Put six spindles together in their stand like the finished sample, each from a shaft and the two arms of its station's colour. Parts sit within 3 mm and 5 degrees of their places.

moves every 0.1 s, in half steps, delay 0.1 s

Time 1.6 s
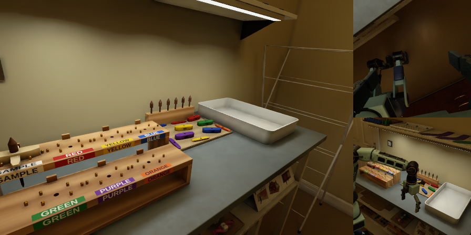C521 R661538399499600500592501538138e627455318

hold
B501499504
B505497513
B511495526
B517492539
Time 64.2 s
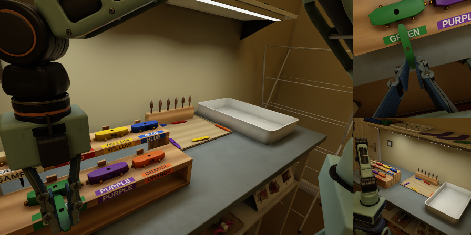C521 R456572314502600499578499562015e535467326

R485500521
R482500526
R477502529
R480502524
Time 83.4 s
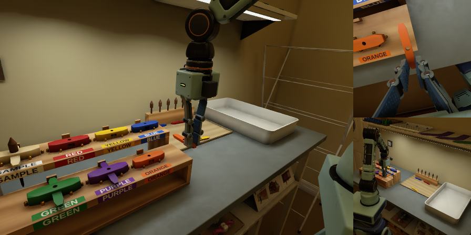C521 R512561368502600498578500563015e578439346

R450524403
R457540423498502501500
R474546454
R489540481
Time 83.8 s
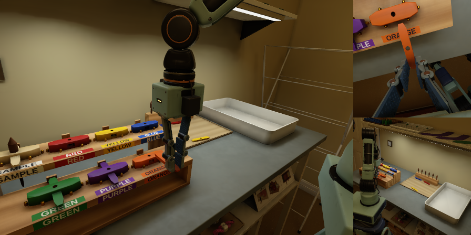C521 R501567349503600498578499562015e570442342

R496524495498500501500
R500508500
hold
hold
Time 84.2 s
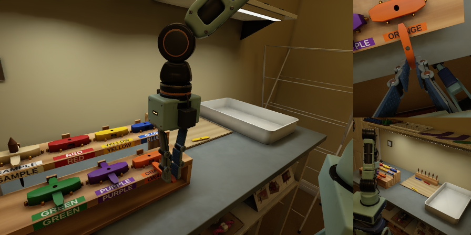C521 R501571347502600497578500562015e566444342

R498504504501500502500
R496506508502500503500
R493506515
R488504518
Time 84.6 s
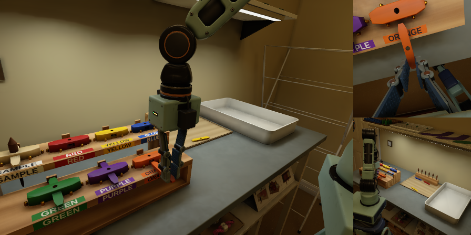C521 R500572349501600498578500562015e566444342

R485502521
R484500519
R487500517
R489500513
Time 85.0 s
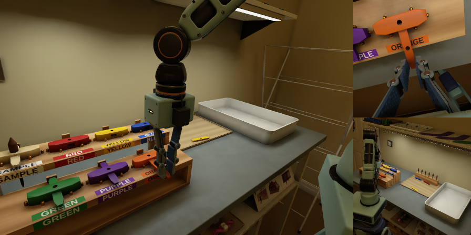C521 R497572353501600498578500562015e563445344

R491500511
R493500510
R493500510
R489500513
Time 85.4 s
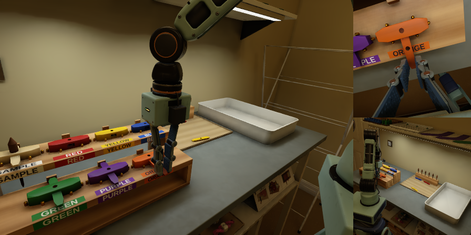C521 R495572355501600498578500562015e562446345

R482500520
R478500528
R480500527
R486500518
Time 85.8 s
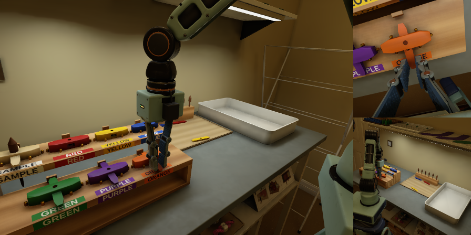C521 R491572360501600498578500562015e559448347

R493500507503500500500
hold
R500500500
hold
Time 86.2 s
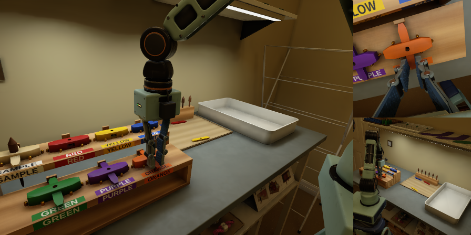C521 R490573362501600499578500562015e558449348

R500500500500500500510
R500500500500500500509
hold
hold
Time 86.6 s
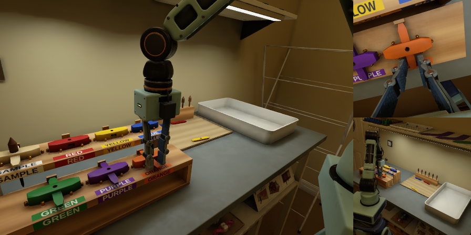C521 R490573362501600499578500562024e558449348

R500496500
R502480503
R507462513500496500504
R521460539500484500500
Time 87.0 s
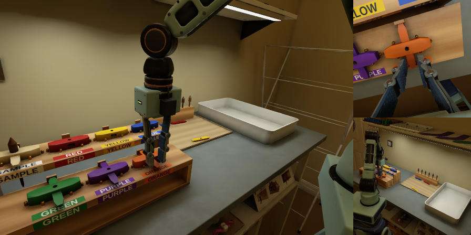C521 R490570362501600499578500563024e559448348

R539472568500472500500
R551492591500462500500
R557506602500456500500
R559518605502454499500
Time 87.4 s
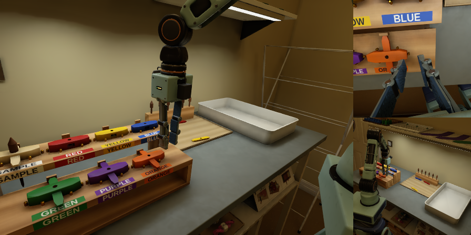C521 R499565378500600499561501579028e566445352

R560522607502452499500
R558528604500454500500
R558530604500454500500
R560532607502452499500e517518562
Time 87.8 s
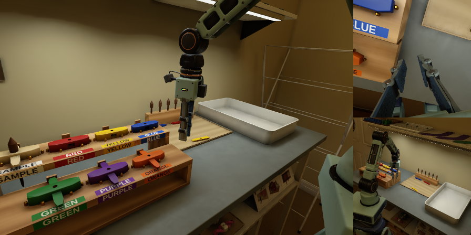C521 R512570401500600499530501595028e570446362

R558532604503454500500e520520565
R556532605503452500500
R557532602502452499500
R557536602500454500500
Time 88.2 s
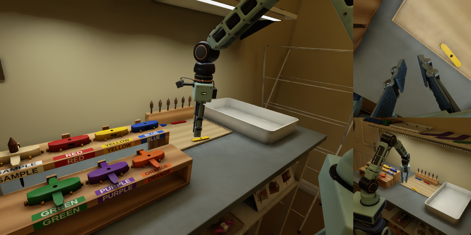C521 R524577424500600499495501600028e574451376

R558538604500454500500
R552538593501458502500
R545536579503462500500
R530532555503472500500
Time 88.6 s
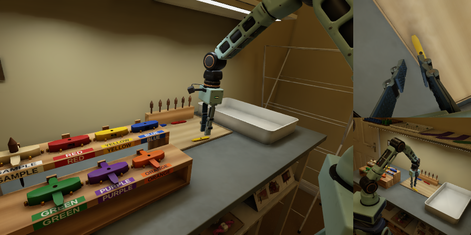C521 R536586446499600498463501593028e579459391

R517528534502480499500
R508516514
hold
R500500500
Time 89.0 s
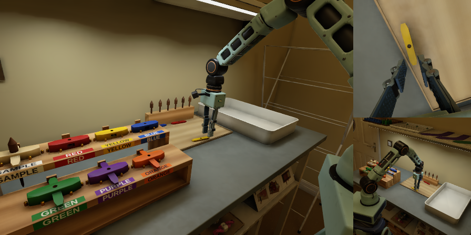C521 R540591452500600499452501587028e581465398

hold
R500502500
R498510501
R497520502
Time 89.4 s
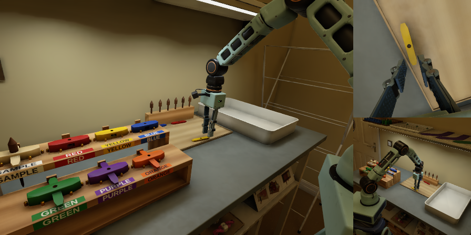C521 R540591452500600499452501588028e581465398

R497522502
R498518501
R500508500
hold
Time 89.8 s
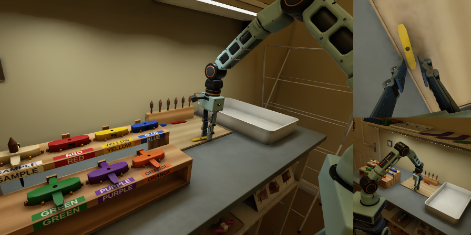C521 R539595453500600499452501588028e580467400

R500502500500500500472
hold
hold
hold
hold
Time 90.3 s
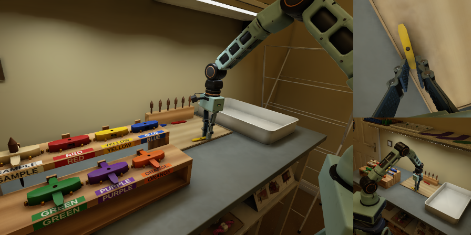C521 R539595452500600499452501588016e580468400

hold
hold
hold
R499470498
R495438494500502500500
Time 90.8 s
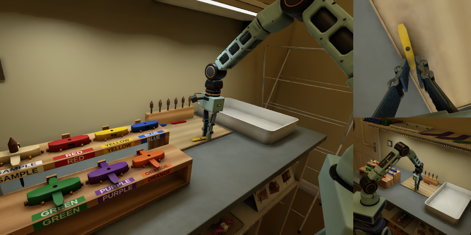C521 R539595452500600499452501588015e580468400

R484408477500514500500
R470398458500528500500
R453402438500536500500
R441414422499540498500
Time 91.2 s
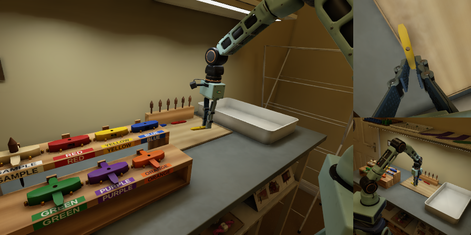C521 R537581449500600500458500591015e581458390

R434434412499540498500
R426444405499540498500
R426456401499542498500
R424466402498542501500
